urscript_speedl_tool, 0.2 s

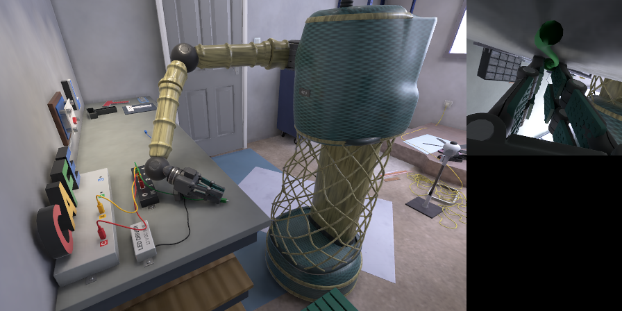R -66 486 647, 91 34 -23, 24 0 97, 12. Base. Camera 516, -1 46 89, 100 2 0

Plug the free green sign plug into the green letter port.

speedl(in_tool([-0.007, -0.002, -0.008, 0.00, 0.00, 0.00]), a=5)
rq_move(255)
set_base([0.000, 0.000, 0.00])
